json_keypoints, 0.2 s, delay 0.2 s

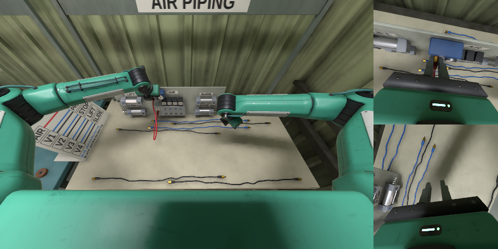R 529 -242 166, 24 -43 -87, -87 -49 1, 24. L 678 191 214, 49 0 -87, -1 -100 0, 12. Base. Head 0 53. Camera 130 1 690, 60 0 -80, 0 -100 0
{"right": {"points": [499.9, -189.5, 270.7, 547.9, -230.5, 166.3, 509.3, -252.5, 166.6]}, "left": {"points": [618.6, 192.0, 317.9, 677.6, 175.2, 213.6, 677.8, 207.6, 213.5]}, "base": [0.0, 0.0, 0.000], "head": [0.002, 0.926]}

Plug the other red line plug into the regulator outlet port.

{"right": {"points": [500.5, -189.7, 270.4, 548.4, -230.7, 165.9, 509.8, -252.7, 166.3]}, "left": {"points": [624.6, 191.5, 319.6, 684.5, 180.7, 215.6, 684.6, 200.7, 215.5]}, "base": [-0.2, 0.0, 0.000]}
